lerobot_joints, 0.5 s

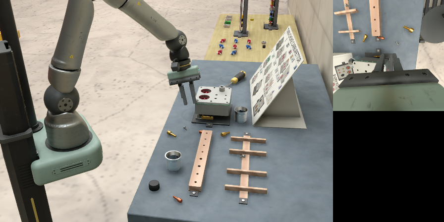R joints 0 16 -5 118 -24 44 -42, 478 -99 101, 6 -31 -95, -81 54 -23, 23. Torso joints 478. Base. Camera -150 -1234 746, 37 80 -47, 90 -44 -4
{"j1.pos": 0.0, "j2.pos": 15.5, "j3.pos": -4.6, "j4.pos": 118.2, "j5.pos": -24.2, "j6.pos": 43.8, "j7.pos": -42.2, "grip.pos": 21, "t1.pos": 477.6, "forward.pos": 0.0, "left.pos": 0.0, "turn_left.pos": 0.0}

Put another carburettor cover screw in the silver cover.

{"j1.pos": -7.0, "j2.pos": 14.1, "j3.pos": -6.8, "j4.pos": 125.9, "j5.pos": -44.3, "j6.pos": 42.9, "j7.pos": -36.4, "grip.pos": 21, "t1.pos": 477.6, "forward.pos": -0.1, "left.pos": -0.1, "turn_left.pos": 0.0}
